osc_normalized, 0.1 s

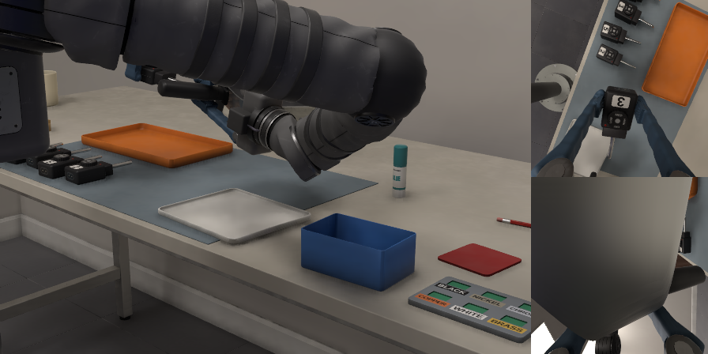R 501 106 218, -3 98 22, -6 22 -97, 17. L 536 339 222, -9 26 -96, 95 31 0, 49. Camera -271 -943 449, 63 73 -28, 76 -65 -1

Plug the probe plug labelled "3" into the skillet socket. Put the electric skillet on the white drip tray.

[-0.123, -0.069, 0.006, 0.004, -0.012, 0.089, 1.00, 0.022, -0.048, 0.013, 0.016, 0.027, -0.094, 0.37]
